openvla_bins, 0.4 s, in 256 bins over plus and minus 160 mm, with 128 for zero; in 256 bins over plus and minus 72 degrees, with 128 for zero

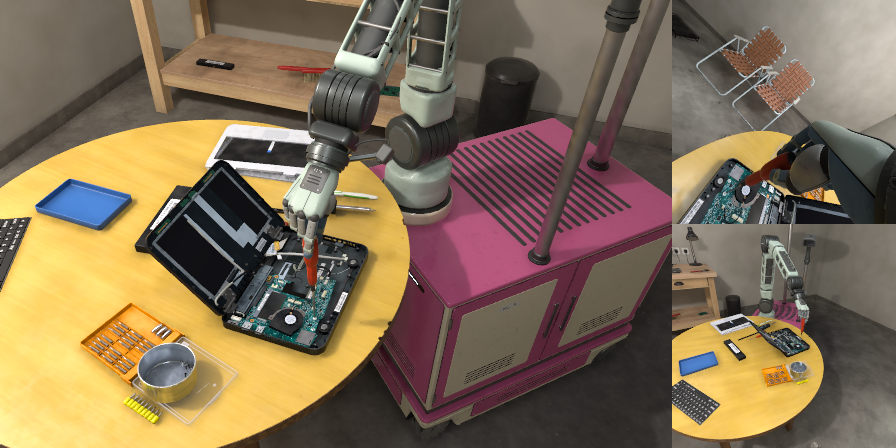R -34 26 851, -9 79 60, -42 52 -75, 3, tips 14 33 104, 16 62 108, 5 34 54, -8 32 49, -18 32 45. Camera 1523, 0 -75 -66

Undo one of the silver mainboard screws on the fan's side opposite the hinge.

125 128 128 129 92 101 0 128 128 128 128 128 128 128 128 128 128 128 128 128 128 128
